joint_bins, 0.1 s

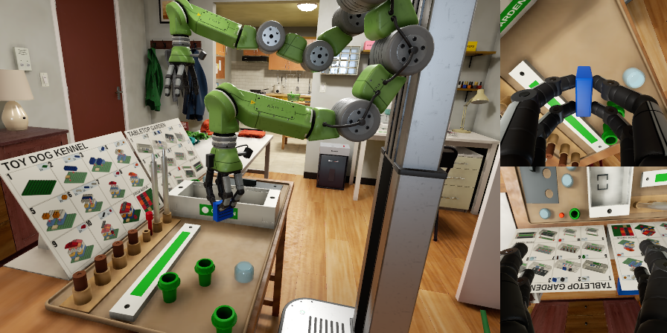R joints -16 41 55 12 126 140 52, 635 -40 402, 0 0 -100, 0 100 0, 126, tips 18 -74 147, 18 74 147, -18 74 147, -18 -74 147. L joints 15 -34 51 85 44 -127 -5, 369 276 146, 0 1 -100, -82 57 0, 13, tips 18 15 146, 18 -14 146, -18 -14 146, -18 15 146. Torso joints 835. Base. Camera 140 927 453, 23 -93 -29, -97 -25 3

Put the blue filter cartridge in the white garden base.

128 127 127 129 128 127 128 255 128 128 128 128 128 128 128 128 128 128 128 128 114 130 127 126 128 127 129 0 128 128 128 128 128 128 128 128 128 128 128 128 129 128 128 128
